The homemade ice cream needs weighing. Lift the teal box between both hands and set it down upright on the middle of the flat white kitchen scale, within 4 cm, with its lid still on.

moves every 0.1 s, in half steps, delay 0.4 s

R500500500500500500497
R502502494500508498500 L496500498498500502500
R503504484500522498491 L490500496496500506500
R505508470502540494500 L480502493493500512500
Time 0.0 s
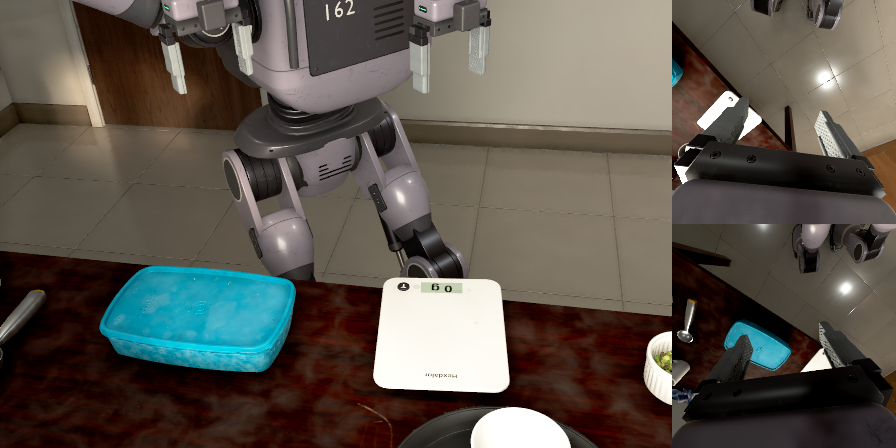C534 R446602504500600499585500552094e378558526 L532611511500600500585500552094e580568564

R506512456502556492493 L471502487491500516500
R508514446502568490500 L463502484487500521500
R507514442502576490493e510482504 L455502484485500525500
R507514440501578488500e514478503 L455502484485500527500
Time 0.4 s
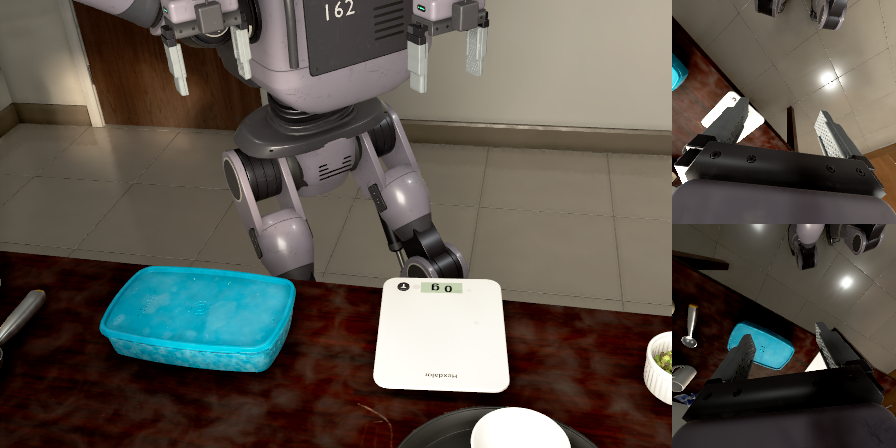C534 R447602502502600500591499542085e378557526 L530611511497600498585504552094e581568564

R507514440499578488493 L455502484485500527500
R507516440500578490500 L455502482485500525500
R507514440502578490493 L455502482483500525500
R507514438501578488500 L453500482483500527500
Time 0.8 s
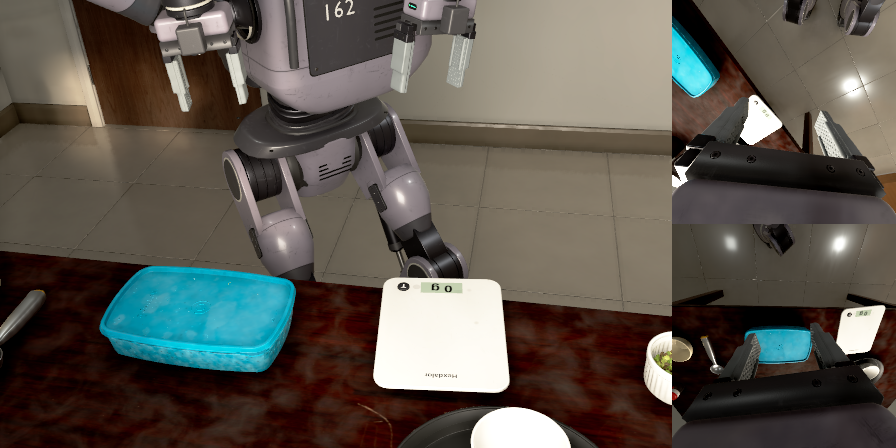C534 R448605490509600499599491491071e380555526 L522611507481597488583522551094e583572564

R507514438499576488493 L455500482485502527500
R505514438501576488500e536470492 L455500484485502527500
R505514440501578488493e531482485 L455500484485500527500
R507514440503578488500e525496475 L455498484483500527500e506526500
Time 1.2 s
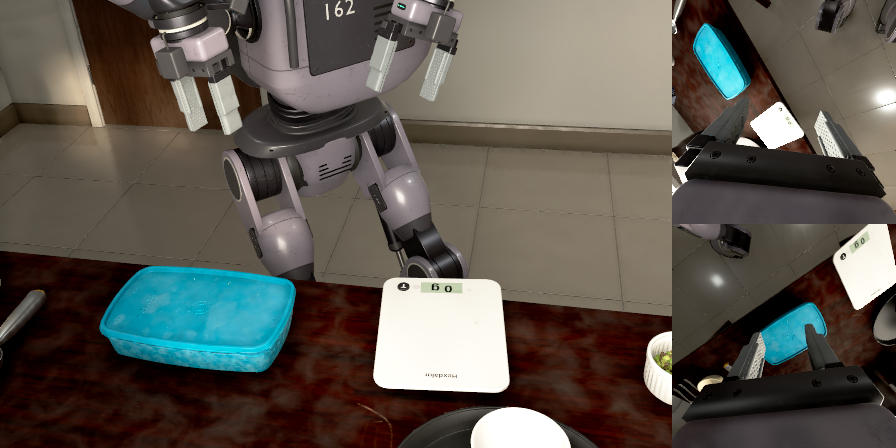C534 R450608477515599493577484438057e384550525 L512612503463590477577544547094e585577563

R507514440505576484493 L455498484483500527500
R507514438509576482500e519506469 L457500484485500525500
R507514440511574478493e515514465 L457498484485500525500
R507516440513574475500 L455498484485500527500
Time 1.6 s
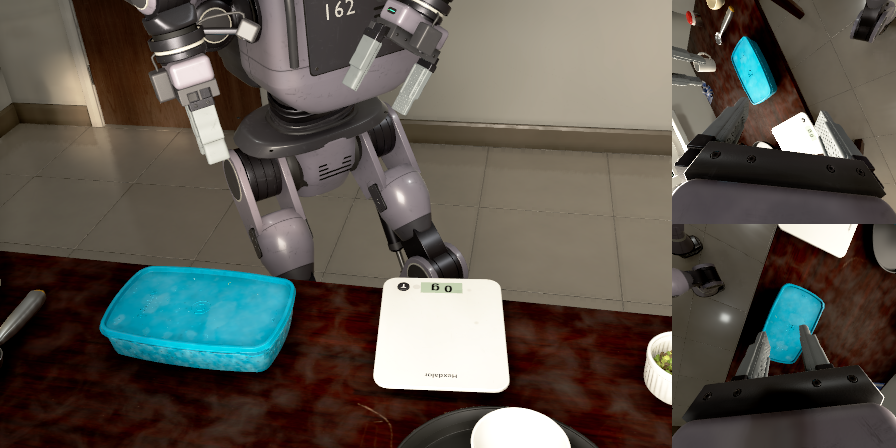C534 R452612461517597484522480404043e392546520 L501611499444576467565565539094e587585562

R507514442513574475493 L457498484483500527500
R507514440513572475500 L459498484483500527500
R507514438513572475494 L457498486485500527500
R507514438513574475500e521512471 L457498486485500525500
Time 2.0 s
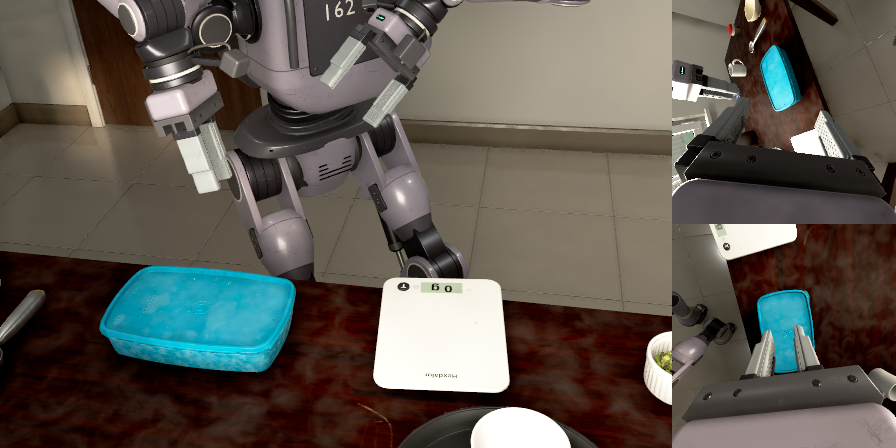C534 R453615450522596481471488405029e396547515 L492611496432562460553579532094e587591562

R507512440511574476493e519516471 L459496486485500525500
R505514440511572474500 L459496486485500527500
R507512438513572473500e527514473 L459496486483500527500
R505512440513572475500e527516471 L463498486485500525500
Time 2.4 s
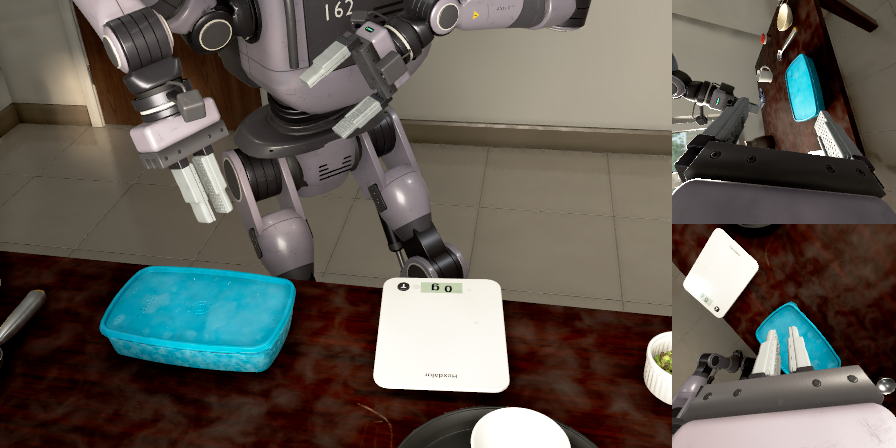C534 R456618435529593477421510439016e403549507 L482610492421540453534592520094e584602560

R504514444511568478492e529516473 L467498487487500521500
R504510454509556482500e525514479 L476498491489500517500
R505506468507538486500e515512483 L482498495493500512500
R501504482504522492500e506508490 L490498496
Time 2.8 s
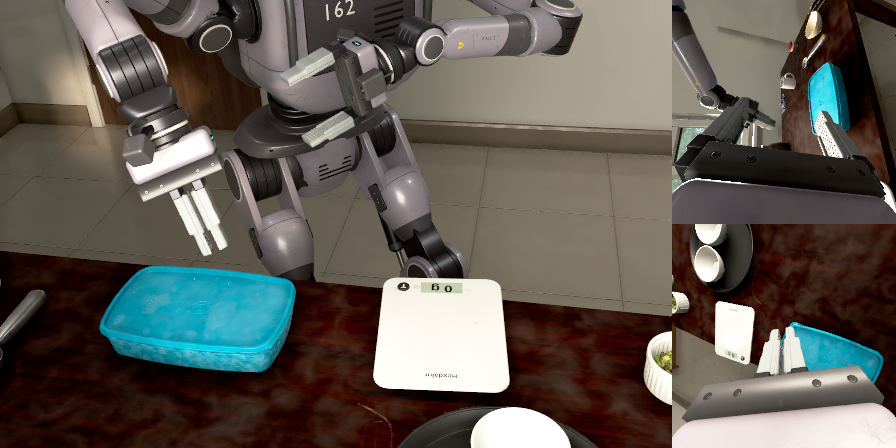C534 R457620423533590470406529483008e407551502 L474609490416520450517598511094e580610559

R500502492
hold
hold
hold
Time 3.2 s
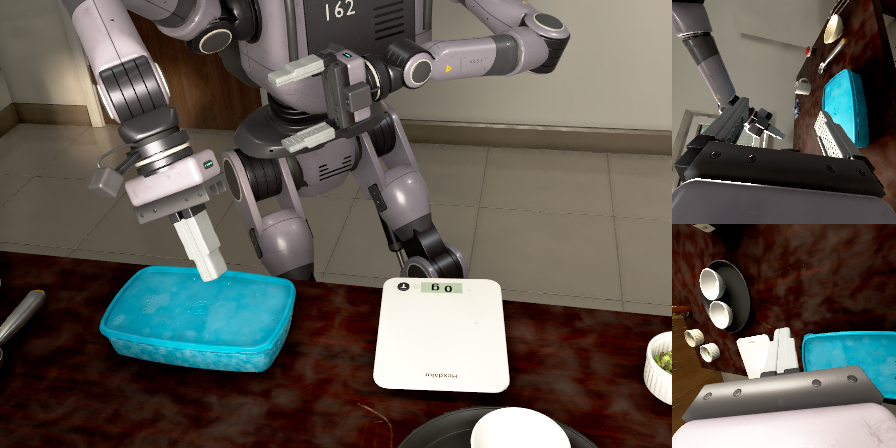C534 R458622414532588465411540520000e412555497 L469609488414507449506600504094e575617558

R498504500 L500504500
R500514500e500514502 L500514500e500514500
R500530500e500530502 L500530500e500530500
R500542500e500540500 L500542500e500542500
R500550500e500544498 L500550500e500546502
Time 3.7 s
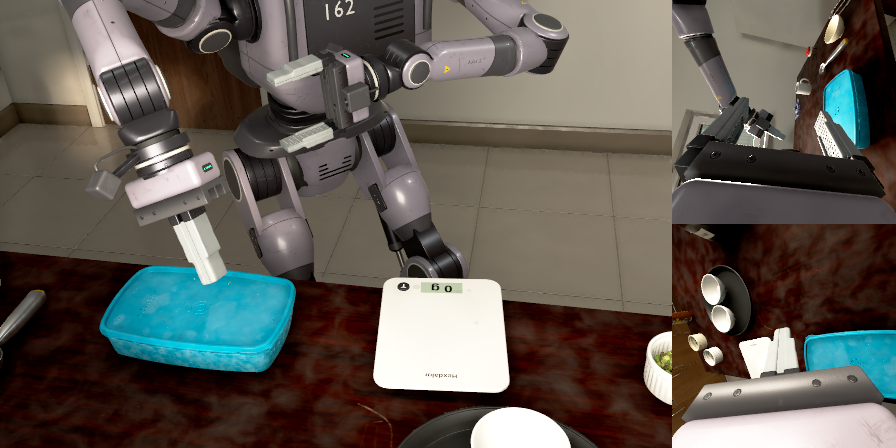C534 R458623414532588464411541521000e412555497 L469609488414507449506600504094e575617558

R500550500e500544498 L500550500e500544502
R500544500e500540500 L500544498e500542500
R500538500e500540502 L500540500e500540500
R500538500e498542502 L500540500e500540500
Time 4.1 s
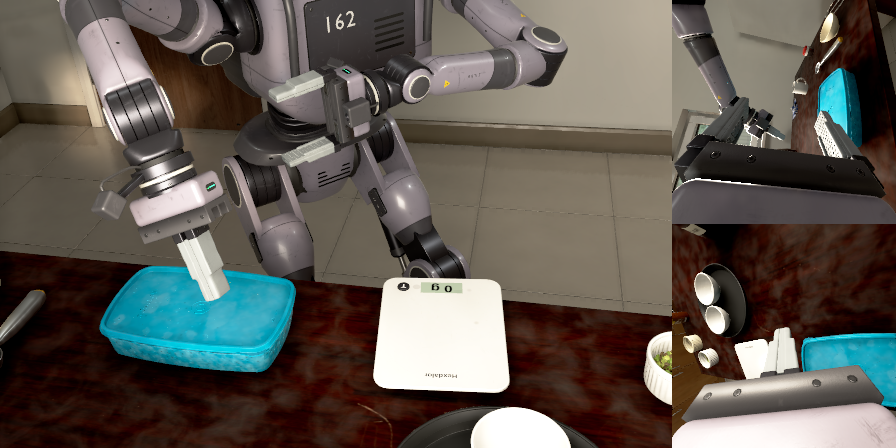C534 R458630414532588464411541521000e412560497 L469616488414508449506600504094e575623558

R500542500e498542500 L500542500e500540500
R500540500e500540500 L500540500e500540500
R500540500e500540500 L500540500e500540500
R500538500e500538502 L500538500e500540500
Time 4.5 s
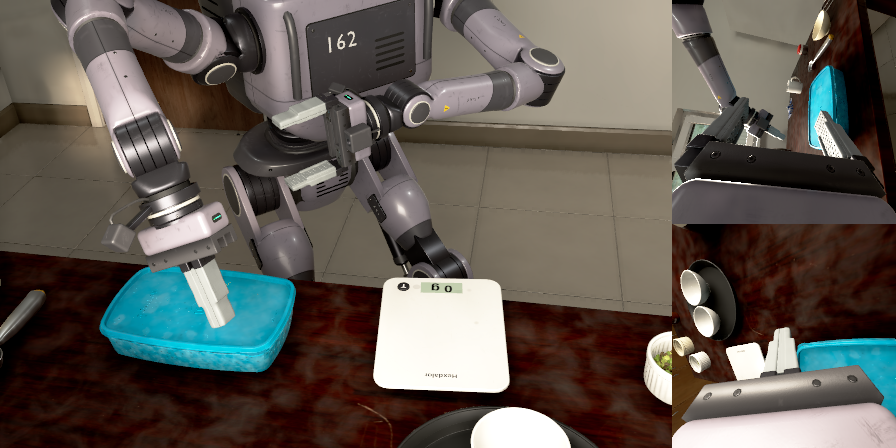C534 R458640414532588464411541521000e412570497 L469626488414507449506600504094e575632558

R500540500e500538502 L500538500e500540500
R500536500e500538502 L500534500e500538500
R500524500e500534504 L500524500e502530498
R500508500e500518504
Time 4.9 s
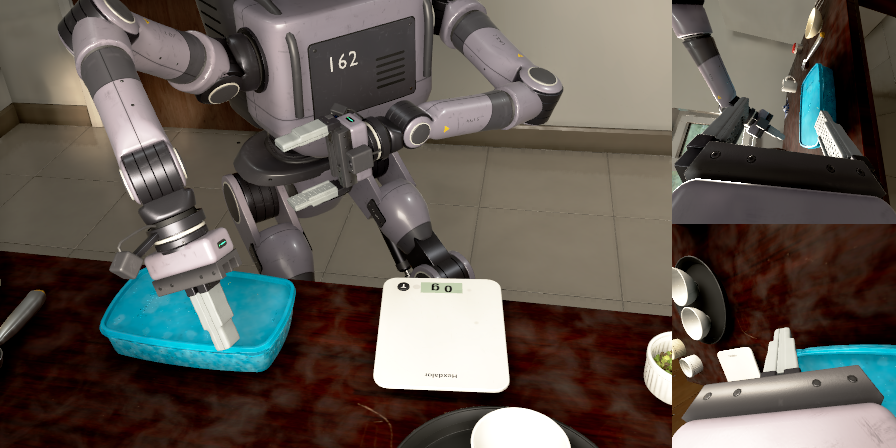C534 R458648414532588464411541521000e412579497 L469635488414507449506600504094e575641558

Re500504502
hold
hold
hold
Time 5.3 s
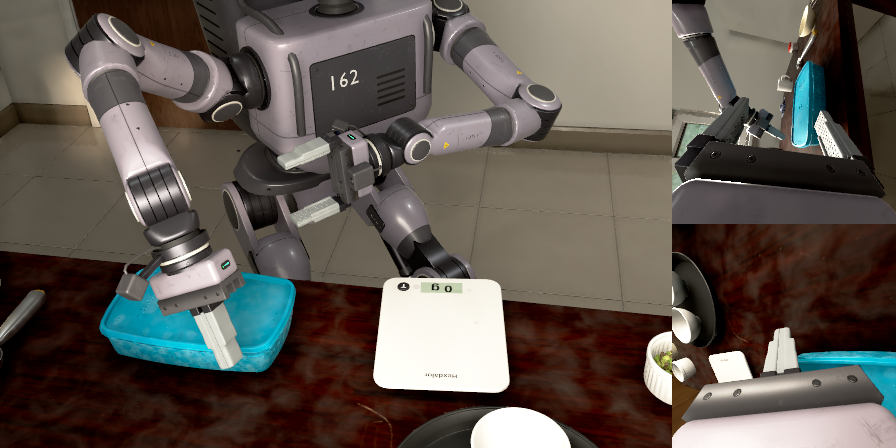C534 R458655414532588464411541521000e412588497 L469641488414508449506600504094e575649557

R500512502508498504500 L500502500
R500522504516496507500
R502530506522494511500
R504532508527492513500e537532470
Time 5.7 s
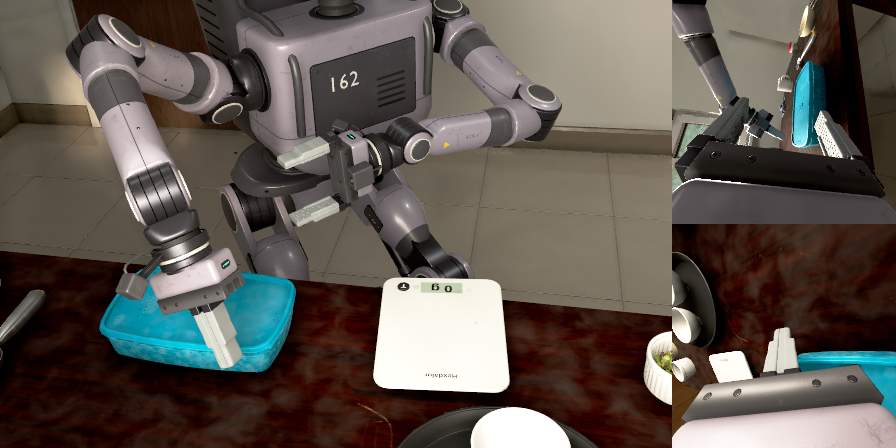C534 R458655414532588464411541521000e412587497 L469641488414508449506600504094e575649557

R502536508529492513500e537544466
R503534512527494513500e537542470
R507526528518492509500e519516487
R514514543510490506500e498490504
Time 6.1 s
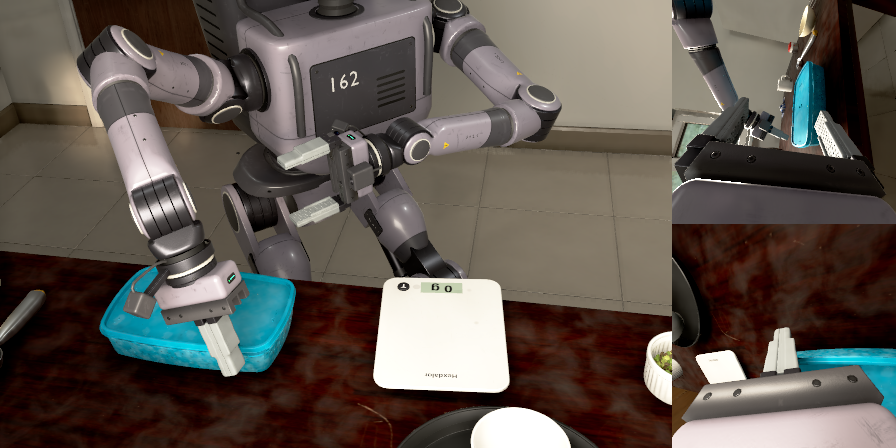C534 R458659415527593477408532523000e416590494 L469641488414508449506600504094e575649557

R520506547504486504500e486484511
R526502545502480502500e484490509
R528502543500476502500e486490509
R526500545500476504500
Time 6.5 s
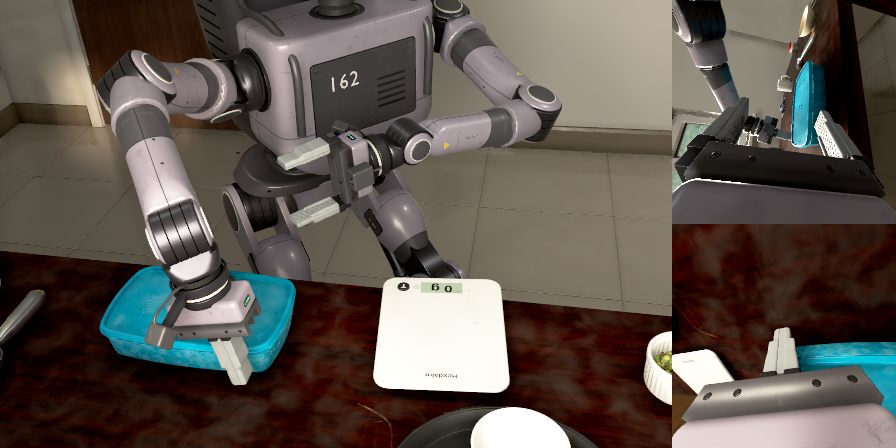C534 R460666421520598495404521520000e422596489 L469641488414508449506600504094e575649557

R524498545500476504500e488490509
R522500545502474502500e482498505
R518502547502474502500e484496507
R516500547500476504500e488488511
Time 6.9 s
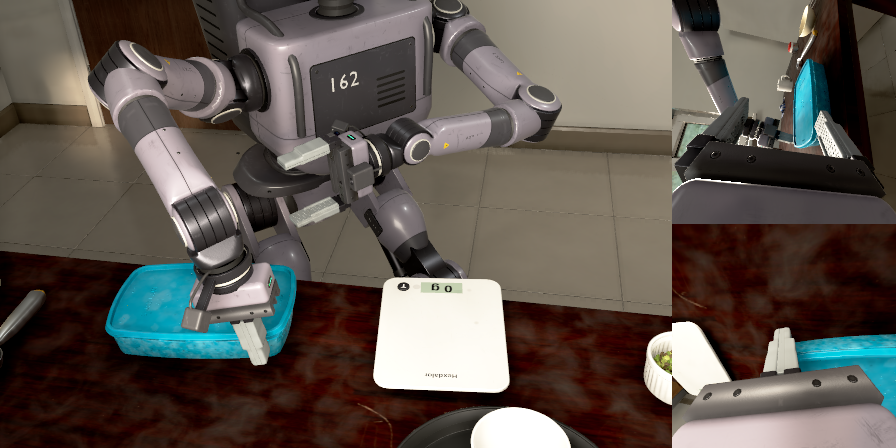C534 R465666429519598498402519507000e420594490 L469641488414508449506600504094e575649557

R514500549500476504500
R512498548500476502500
R510500550500476502500
R508500550500476502500
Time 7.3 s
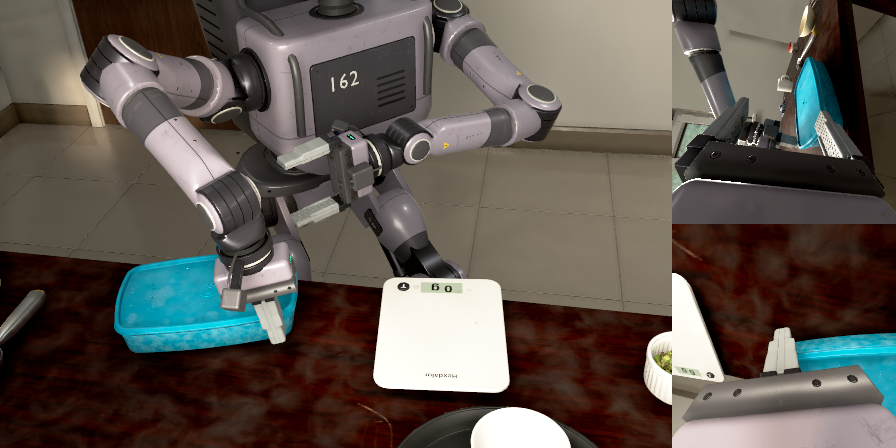C534 R469666439516599502402516488000e417592492 L469641488414508449506600504094e575649557

R504500550500476502500
R502500550500474504500
R500500550500476504500
R502500546500478502500
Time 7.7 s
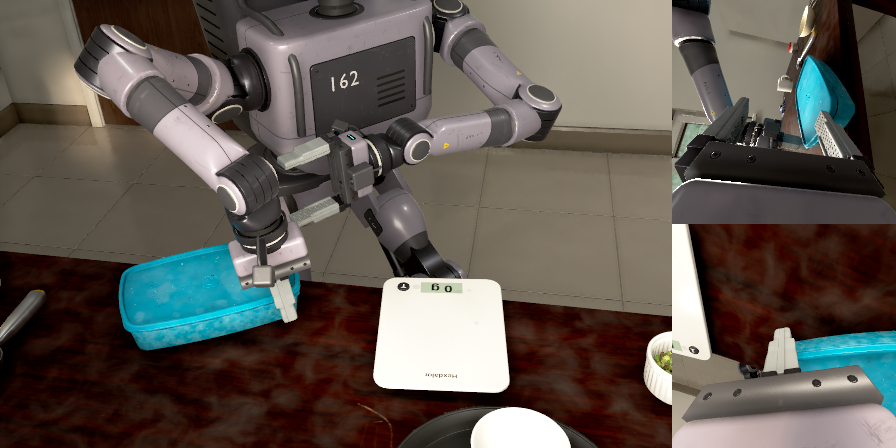C534 R472666449513599504405514471000e415590494 L469641488414508449506600504094e575649557

R501494528500486500500
R502482506500492500510
R500458490500498498507
R489442484498500494520 L500500500498500502500
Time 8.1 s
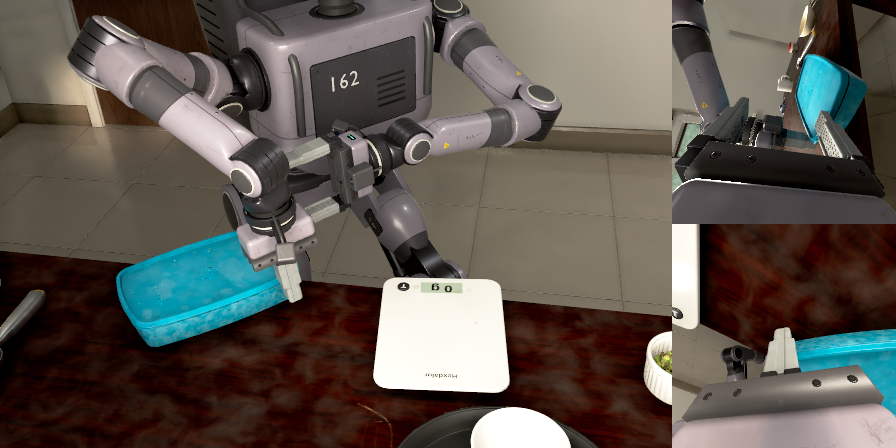C534 R472666460510599505412511454000e412587497 L469641488414508449506600504094e575649557

R456452490497500484500
R422472493497498474527 L500500500500500500500
R406486496495498468500
R408488498495498468540e374612547
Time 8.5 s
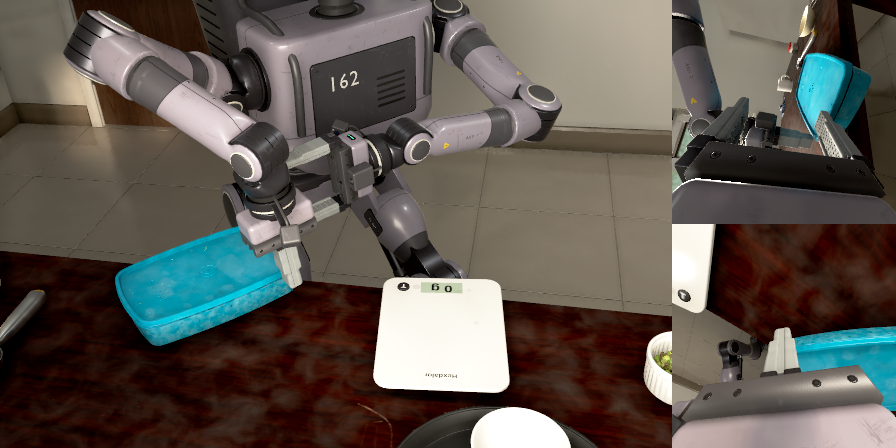C534 R472660461511599505415512449006e411586499 L469641488414507449506600504094e575649557

R428492499497498474533
R446496498497498482500
R456494498497498486500e466630507
R458492498497496486517e494666490
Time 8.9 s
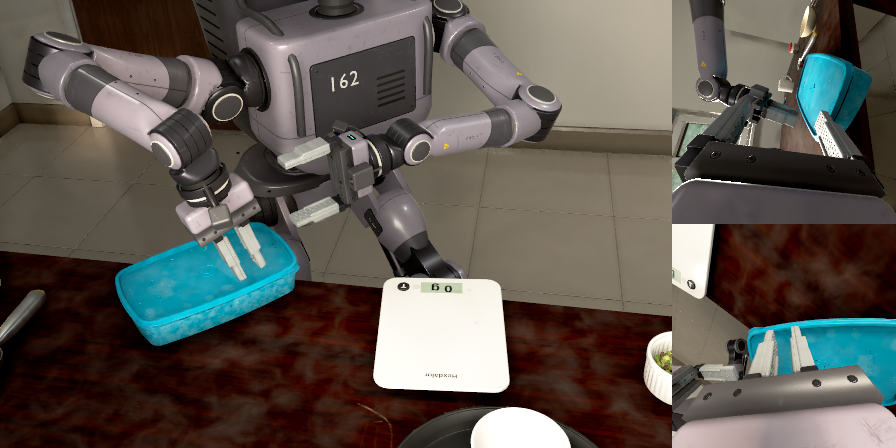C534 R455654459530595501419526448037e390594507 L469641488414507449506600503094e575649558

R448492496495498484500
R430490495495500480500
R414490496497500476516e505576524
R408490496497500472500e487534535
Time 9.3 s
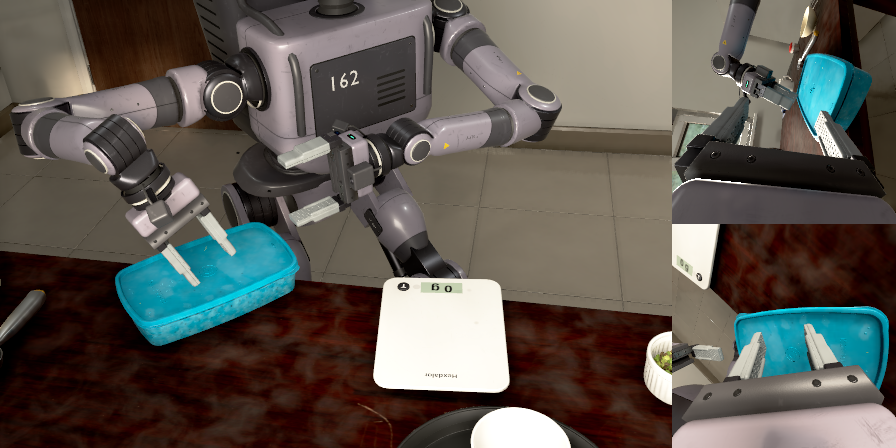C534 R443652459544590500425537446069e375621512 L469641488414507449506600503094e575649558

R414488498497500476506e481512533
R436490499497500482500e483500525 L500500500
R460492500499500488500e489494515
R480496499 L500498500
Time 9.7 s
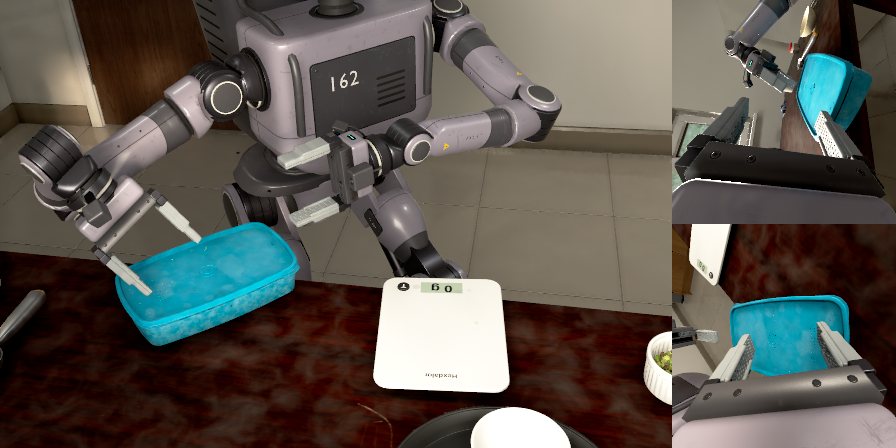C534 R425650458561579497434549443088e377651515 L469641488414507449506600503094e575649558

R494500498500500500500
hold
hold
R500514500e494498506 L498514500
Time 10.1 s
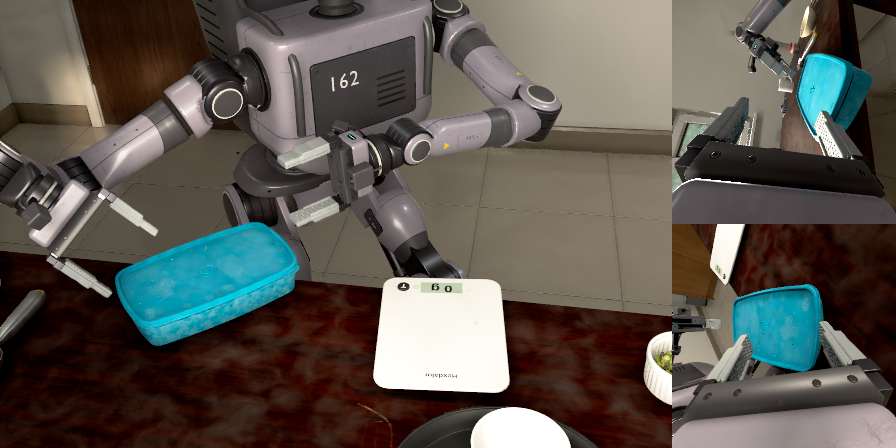C534 R415648458569572497440555442094e375652518 L469641488414507449506600503094e575649558

R500528498e491500514 L496530498500498500500
R498540498500498500500e491502518 L494542498
R500546500e491504520 L494546498
R504546502500498502500 L492544496500498500500
R508538504 L488538493
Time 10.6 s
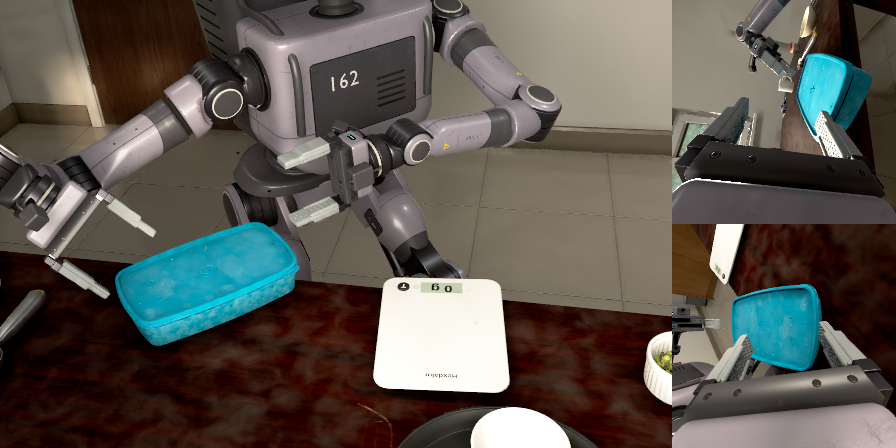C534 R415649458569572497440555442094e374652519 L469642488414507449506600503094e575650558

R512522507 L484522491
R517510511 L483510489
R517502511 L483502489
R514502509 L486500491
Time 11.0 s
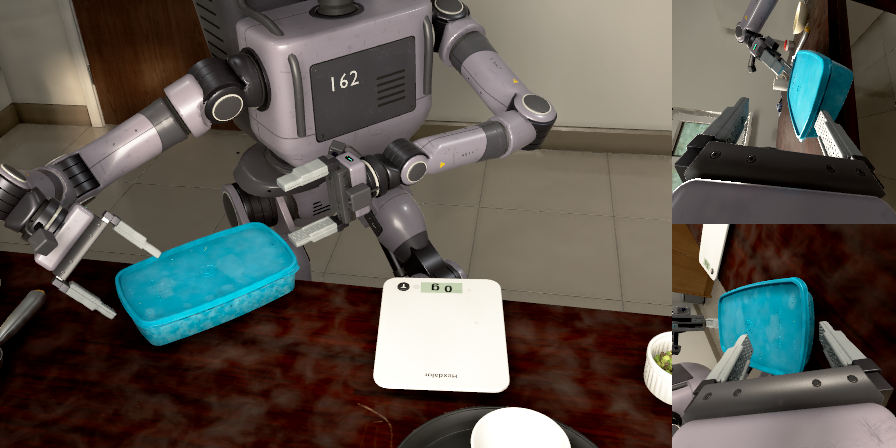C534 R416660458568573498440554441094e373653523 L467652487415507448506600504094e572656559

L492500494
hold
R506500506
hold
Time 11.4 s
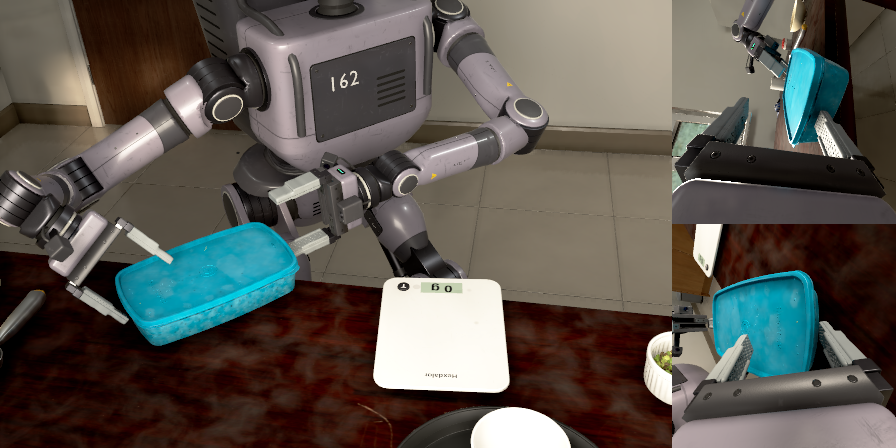C534 R419662460568573498440554441094e373655525 L464654485415507448506600503094e569655557

R508500506
R510500506 L490500496
R512500507 L488500495
hold
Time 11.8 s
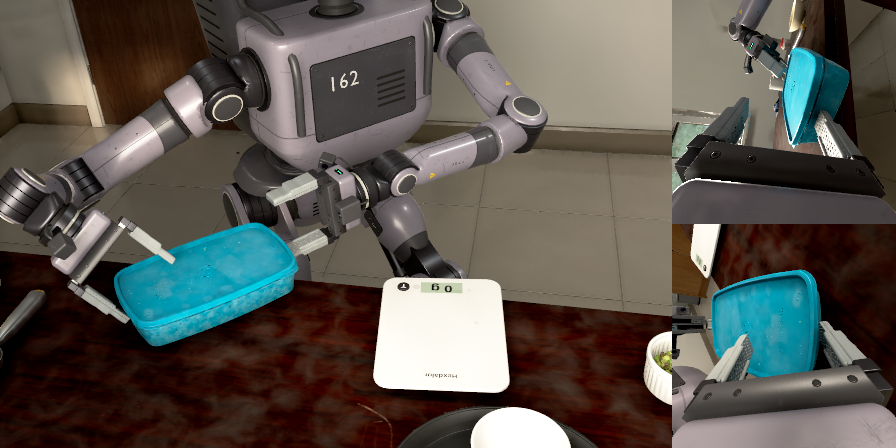C534 R419662460567574496438553441094e373656525 L464654485415508448507600504094e569654557

R512498509
R514494509 L486494497
R514488509 L486488497
R514476507 L486476497
R512466507 L484460497
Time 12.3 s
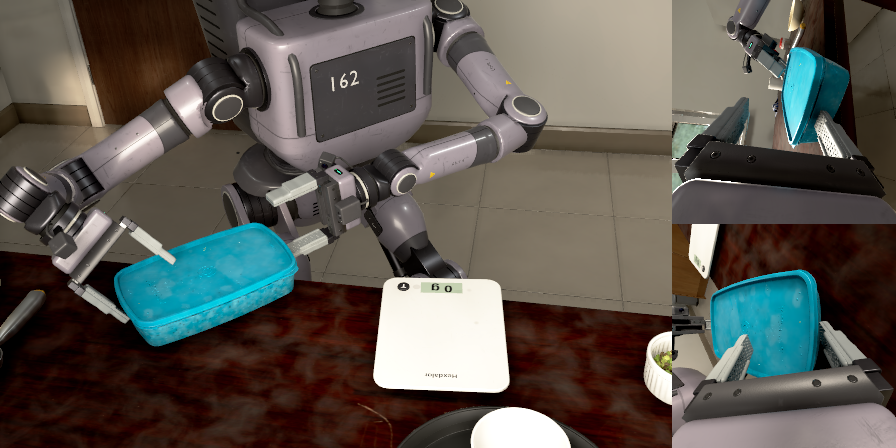C534 R419662460566575495437552442094e373656525 L464654484415509448507600505094e569653556

R512458509 L482448499
R514454509 L482444499
R514454509 L484446499
R514458509 L482450499
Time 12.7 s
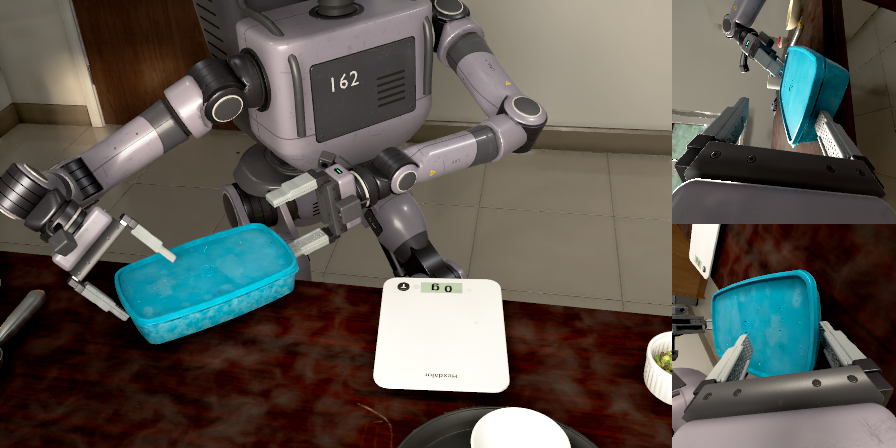C534 R419660460566575495437552442094e373655524 L464654484415511448509599506094e569654556

R514474509 L482464499
R514488509
R514494509 L484488499
hold
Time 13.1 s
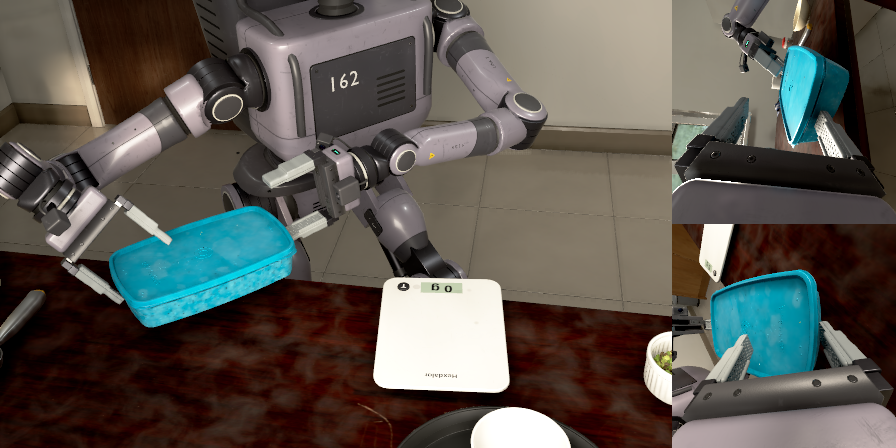C534 R419652460566575495437551442094e372651522 L464645484415511448509599506094e568651555

R516494509 L486488499
R524494507 L496486494
R536494502 L508486490
R552492496502492492500 L523486483494498508500
R564492491 L533486481
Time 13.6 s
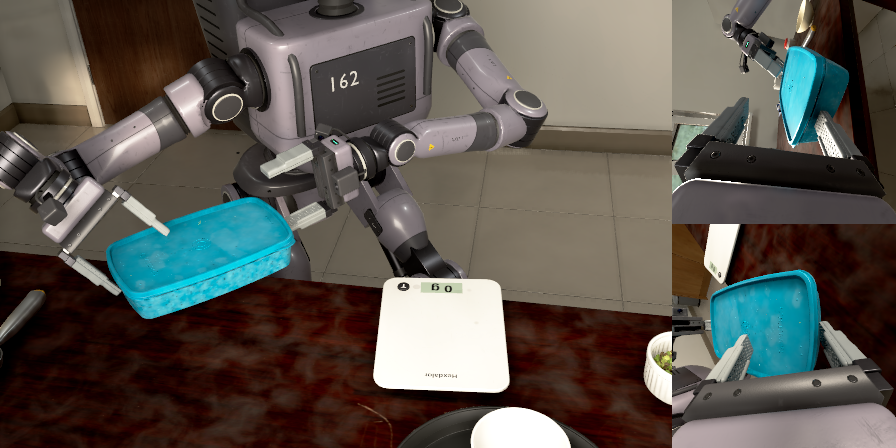C534 R419649460566575495437551442094e372649521 L464642484415511448510599506094e568650555

R574494487504492492500 L541486478494498508500
R577496487 L547490478494498508500
R579496487502492494500 L549492478494498508500
R579496485502492494500 L549492476494498508500
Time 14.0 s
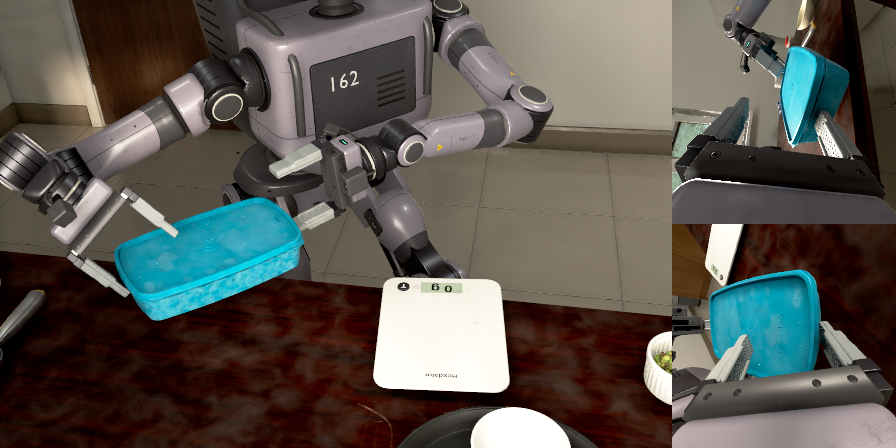C534 R424649458566575496437552442094e372647519 L468642482416511447510599506094e571648555

R579498485 L549492476494498508500
R577498485504494492500 L549492476494498508500
R577496485 L549492476494496508500
R577496485502494494500e539428466 L549494476
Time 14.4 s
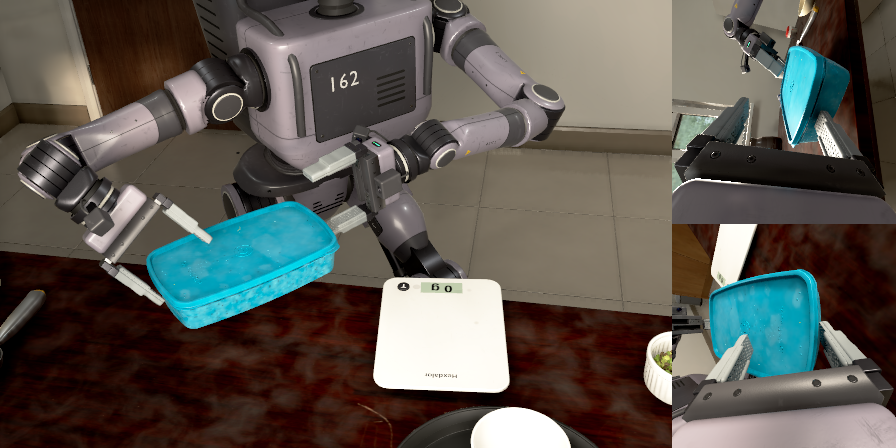C534 R437649453566575497438552441094e373637515 L481641478417511446509599506094e577650559

R577496485502494494500 L551494476494498506500
R579496485502494494500 L551494476e498514506
R577494483502494494500 L551492476496498506500
R577494483502494494500 L551492476496498506500
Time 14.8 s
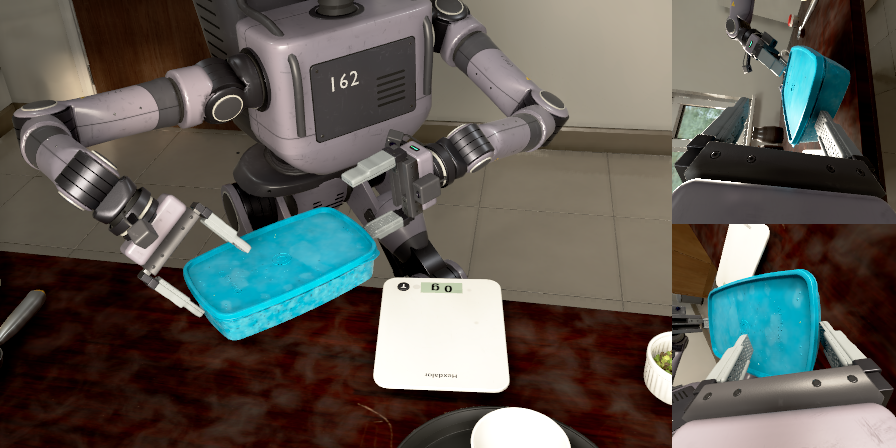C534 R452650447566575499440552439094e377619509 L495642473418510444509599506094e580655562

R579494481 L553494476494498506500
R579494483500494494500 L553496478494498506500
R579494483 L553494478496496506500
R579492481500494496500 L553494476
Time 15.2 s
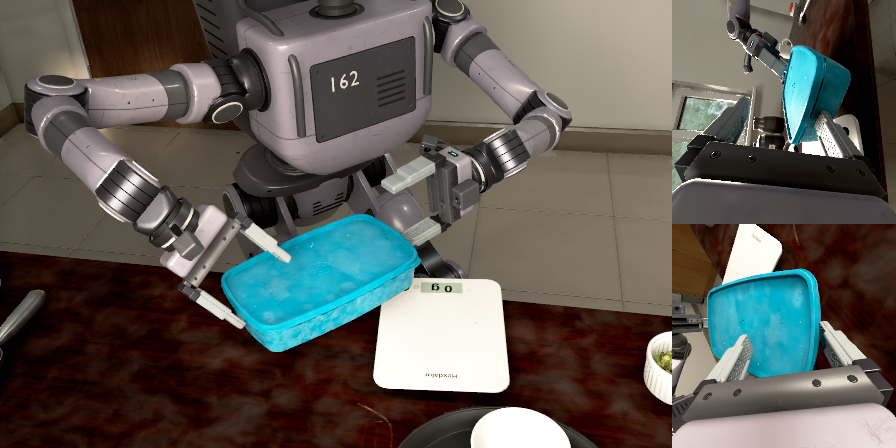C534 R466651442566575501442553438094e388608501 L509642468419510443508599506094e582656564

R579492481 L555494476496498504500
R579494481 L555494476496498504500
R577494481502494494500 L555492476496498504500
R575494481 L553494476496498504500
